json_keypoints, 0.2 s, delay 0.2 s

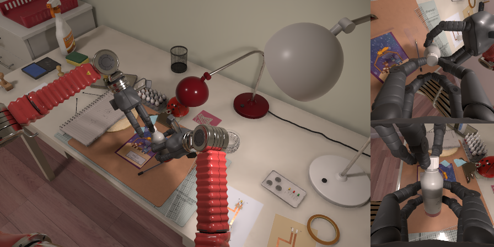R 546 -170 119, 31 67 -67, 91 -42 0, 35, tips 19 -25 145, 18 26 146, -18 25 146, -18 -26 146. L 550 -117 168, -25 -53 -81, -68 -50 53, 16, tips 18 15 146, 18 -17 146, -18 -5 145, -18 4 146. Camera -9 -373 838, 67 16 -72, 24 -97 2
{"right": {"points": [508.2, -250.0, 200.1, 520.8, -157.9, 119.4, 570.6, -181.1, 119.4], "thumb": [18.5, -25.3, 145.5], "index": [18.4, 25.7, 146.0], "middle": [-18.4, 25.3, 145.9], "ring": [-18.4, -25.7, 145.6]}, "left": {"points": [579.6, -53.9, 266.0, 537.2, -126.0, 178.1, 561.9, -107.8, 158.8], "thumb": [18.2, 15.5, 145.6], "index": [18.4, -16.8, 145.7], "middle": [-18.4, -5.4, 145.3], "ring": [-18.4, 4.0, 145.5]}}

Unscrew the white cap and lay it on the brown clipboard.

{"right": {"points": [507.7, -250.0, 199.7, 527.0, -161.1, 118.8, 563.3, -177.9, 119.0], "thumb": [18.4, -0.5, 135.0], "index": [18.4, -12.6, 128.1], "middle": [-18.4, -12.6, 127.9], "ring": [-18.4, 11.7, 129.2]}, "left": {"points": [575.4, -64.5, 275.9, 546.5, -136.6, 183.8, 544.6, -118.5, 172.7], "thumb": [18.5, -8.6, 132.9], "index": [18.4, 16.8, 127.2], "middle": [-18.4, 27.0, 122.9], "ring": [-18.4, -29.3, 122.1]}}
